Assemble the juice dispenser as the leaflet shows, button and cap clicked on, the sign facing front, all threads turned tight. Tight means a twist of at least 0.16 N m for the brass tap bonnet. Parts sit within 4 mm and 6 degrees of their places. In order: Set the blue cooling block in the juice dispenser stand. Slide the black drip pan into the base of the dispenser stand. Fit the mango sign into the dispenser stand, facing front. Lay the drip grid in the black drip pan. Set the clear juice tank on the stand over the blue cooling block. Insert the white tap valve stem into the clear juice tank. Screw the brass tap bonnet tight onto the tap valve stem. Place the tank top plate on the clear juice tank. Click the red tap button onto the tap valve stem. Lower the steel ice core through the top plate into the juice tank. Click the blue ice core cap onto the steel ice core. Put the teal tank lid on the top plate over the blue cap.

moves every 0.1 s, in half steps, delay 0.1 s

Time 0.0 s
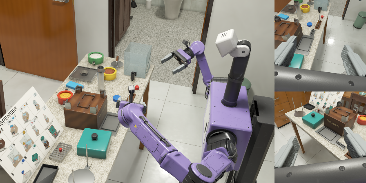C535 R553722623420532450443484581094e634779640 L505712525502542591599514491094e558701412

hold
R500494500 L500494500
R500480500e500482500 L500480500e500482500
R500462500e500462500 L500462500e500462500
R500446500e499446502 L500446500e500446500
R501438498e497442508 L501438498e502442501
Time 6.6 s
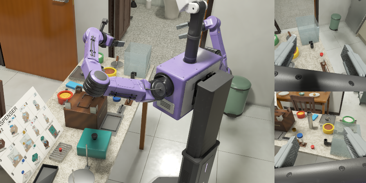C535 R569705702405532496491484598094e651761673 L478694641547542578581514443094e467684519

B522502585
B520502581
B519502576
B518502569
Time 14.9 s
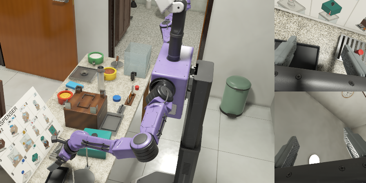C535 R549667794419443487458573446094e559710726 L415790507437577510515500599094e518717463

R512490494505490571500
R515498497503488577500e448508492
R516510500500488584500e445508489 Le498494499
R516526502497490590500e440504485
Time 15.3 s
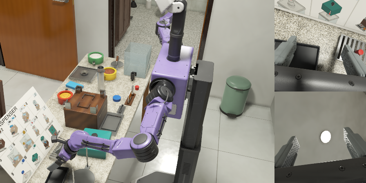C535 R551666793448417481436553444094e552710725 L415790507437577510515500599094e518717463

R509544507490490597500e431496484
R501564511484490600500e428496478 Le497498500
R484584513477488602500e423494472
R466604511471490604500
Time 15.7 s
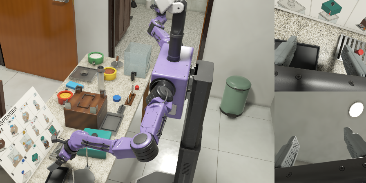C535 R552677795512402487422498437094e537710721 L415790507436577510515500599094e518716463

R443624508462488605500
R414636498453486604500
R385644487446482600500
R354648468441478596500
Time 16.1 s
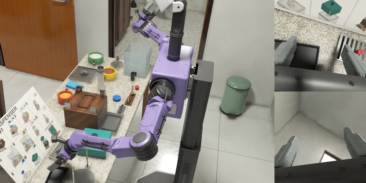C535 R542697796563423510443445439094e527708716 L415790508437577510515500599094e517716463

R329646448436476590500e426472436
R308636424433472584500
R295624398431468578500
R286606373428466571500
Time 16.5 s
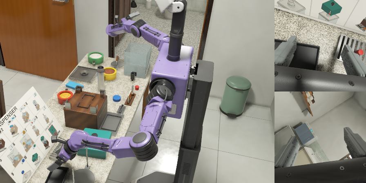C535 R511722786588477542492407465094e514703705 L415790507437577509515500599094e518716463

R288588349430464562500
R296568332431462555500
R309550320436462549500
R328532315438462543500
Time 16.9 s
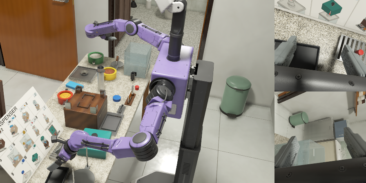C535 R469739756571536560534407515094e503694690 L415790507437577510515500599094e518716463

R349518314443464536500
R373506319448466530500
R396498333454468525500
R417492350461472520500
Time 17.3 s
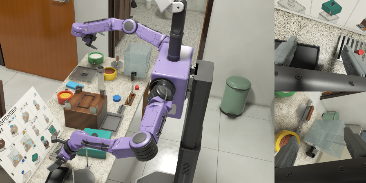C535 R447741727551565557544424548094e500690682 L415790507437577510515500599094e517716463

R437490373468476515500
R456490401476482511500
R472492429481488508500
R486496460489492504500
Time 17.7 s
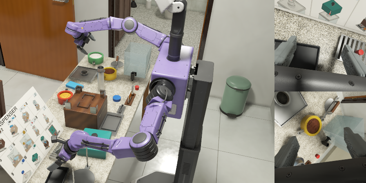C535 R435739704536579550541439567094e499686675 L415790507437577510515500599094e518716463

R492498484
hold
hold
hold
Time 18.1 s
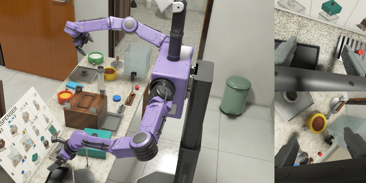C535 R434739701534581548540442570094e499686674 L415790507437577510515500599094e518716463

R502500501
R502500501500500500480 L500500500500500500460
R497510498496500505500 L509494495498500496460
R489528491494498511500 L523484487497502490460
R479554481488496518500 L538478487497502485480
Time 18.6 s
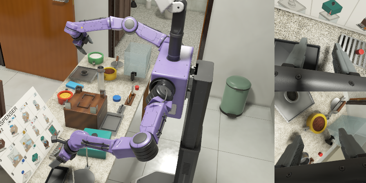C535 R433740700532582547542444571074e499686675 L417789506438578509515500599042e519717463

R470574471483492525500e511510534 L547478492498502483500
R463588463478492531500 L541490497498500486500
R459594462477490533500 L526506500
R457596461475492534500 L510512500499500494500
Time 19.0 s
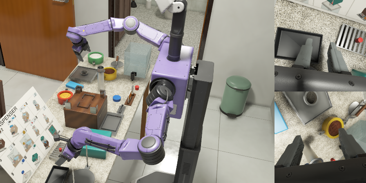C535 R428752695518590540546457578074e500688680 L423787505445583509515500599033e525719462

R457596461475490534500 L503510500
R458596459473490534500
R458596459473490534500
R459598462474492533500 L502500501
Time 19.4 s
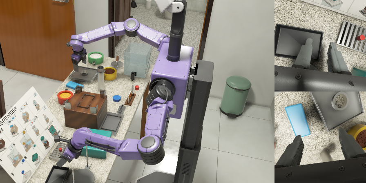C535 R420771687495597524547481586074e503697689 L424788505446584509515500599033e525719462

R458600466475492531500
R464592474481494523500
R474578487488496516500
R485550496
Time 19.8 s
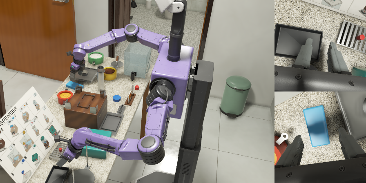C535 R414786683481597512546498589074e503705692 L424788505446584508515500599033e525719462

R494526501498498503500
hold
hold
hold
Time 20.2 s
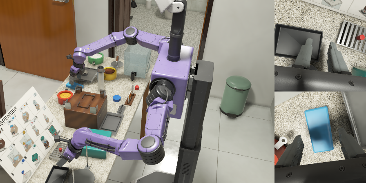C535 R413791682478597510545500589074e502710692 L424788505446584508515500599033e525719462

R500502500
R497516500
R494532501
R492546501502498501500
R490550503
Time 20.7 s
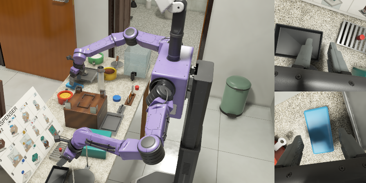C535 R412794682478597510545500589074e501713690 L424788505446584508515500599033e525719462

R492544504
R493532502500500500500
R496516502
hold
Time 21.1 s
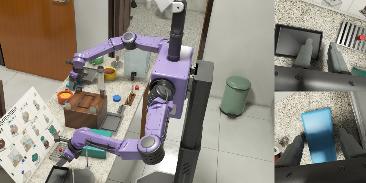C535 R411801683478597511544500590074e500717687 L424788505446584508515500599033e525719462

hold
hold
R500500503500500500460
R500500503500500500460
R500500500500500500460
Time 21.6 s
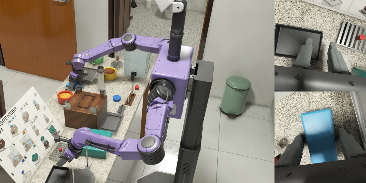C535 R410802683478597511544500590055e500718687 L424788505446584508515500599033e525719462

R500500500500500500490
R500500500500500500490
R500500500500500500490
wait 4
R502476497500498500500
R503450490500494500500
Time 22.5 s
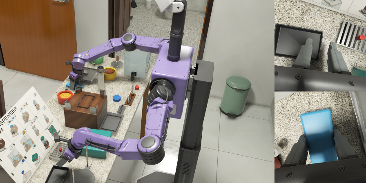C535 R411801683478597511544500590054e500717687 L424788505446584508515500599033e525719462

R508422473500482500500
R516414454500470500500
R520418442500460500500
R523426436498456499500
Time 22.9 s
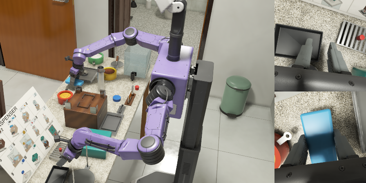C535 R412789678476597508533500594054e502710691 L424788505446584508515500599033e525719462

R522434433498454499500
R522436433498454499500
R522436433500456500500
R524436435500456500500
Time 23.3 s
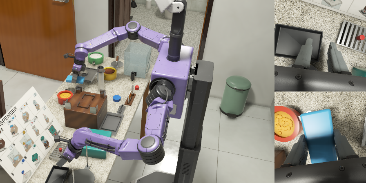C535 R416776665475597501502500600054e505700695 L424788505446584508515500599033e525719462

R524438435500456500500
R524440435498456499500
R522442433498456499500
R524446432500456500500
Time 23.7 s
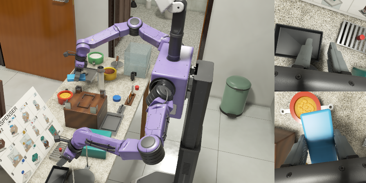C535 R420765653476597494476500597054e506695695 L424788505446584508515500599033e525719462

R525450430500454500500
R526454432500454500500
R528458430500456500500
R528466430500456500500
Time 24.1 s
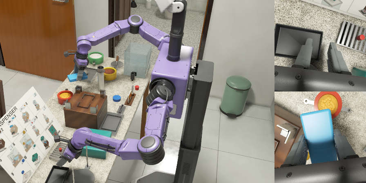C535 R425757641479597488450500586054e506691693 L424788505446584508515500599033e525719462

R529472428500456500500
R532480428498456499500
R533488427498456499500
R534496425500456500500
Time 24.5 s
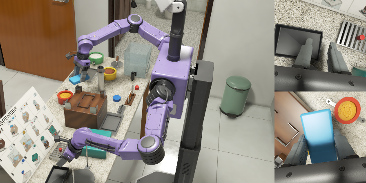C535 R429753630482597483431500572054e505689690 L424788505446584508515500599033e525719462

R534502425500456500500
R533506424500456500500
R534510425500456500500
R534514425500456500500
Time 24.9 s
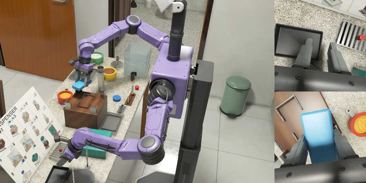C535 R436754615488597479412500548054e502689684 L424788505446584508515500599033e525719462

R533522427498458499500
R530530434498460499500
R521542451498470499500
R514546470500482500500
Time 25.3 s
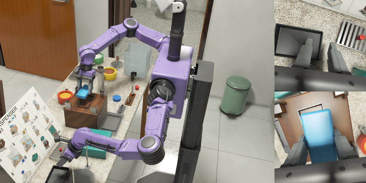C535 R441758604494597477404500527054e499691680 L424788505446584508515500599033e525719462

R507536488500492500500
R502518497
hold
hold
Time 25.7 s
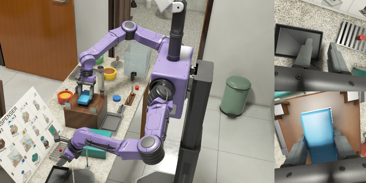C535 R442764601495597476402501521054e497695677 L424788505446584508515500599033e525719462

hold
R500500500
R502504501
R502508501500500503500
R502512501
R502512501
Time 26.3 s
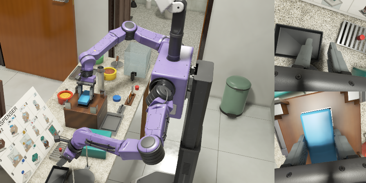C535 R442765601495597476402500522054e497695678 L424788505446584508515500599033e525719462

R502512501
R500510500
R500510500
R500512500
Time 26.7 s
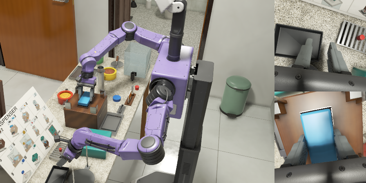C535 R442767601494597476402499522054e497696678 L424788505446584508515500599033e525719462

R502512501
R502512501
R502510501
R500508500
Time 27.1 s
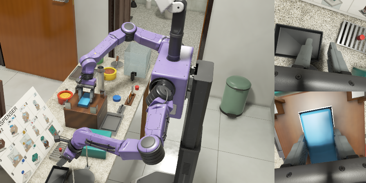C535 R442769601494597476402499521054e497697678 L424788505446584508515500599033e525719462

R500498500
hold
hold
hold
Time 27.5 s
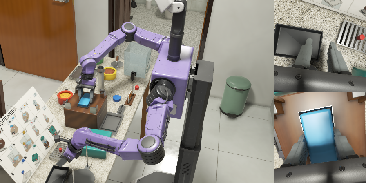C535 R442769601494597476402499521054e497697678 L424788505446584508515500599033e525719462

hold
hold
R500500500500500500517 L500502500
L499514504
L497530508
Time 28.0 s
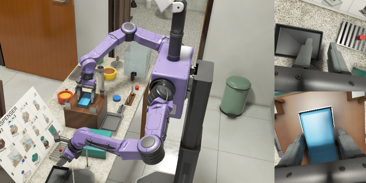C535 R442769601494597476402499522071e497697678 L424788505446584508515500599033e525719462

L493544509
R502496501 L491550508500498500500
R502476507 L491542505
R504452514 L493530502
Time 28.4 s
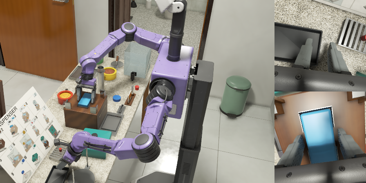C535 R442769601494597476402499521071e497697678 L423796507446584508515500599033e520717463

R514432527497502500500 L497514500
R529426538494500501500 L500506500500500500466
R551442558486500502500
R570464573482500503500
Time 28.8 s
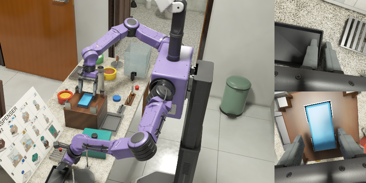C535 R445758606493596474402499522071e500692683 L422799507446584508515500599002e516716464

R582488583476502504500
R588504585476500504463
R589518584475500503500
R590526582475500503500
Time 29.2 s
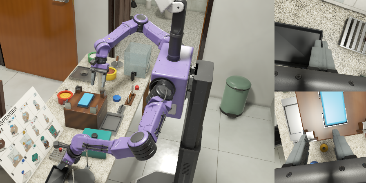C535 R461756622490591460403499522034e519695709 L422799507446584508515500599001e516716464

R589534581475500503500
R589538581476500504500
R587540580476500504500
R589540578476500504500
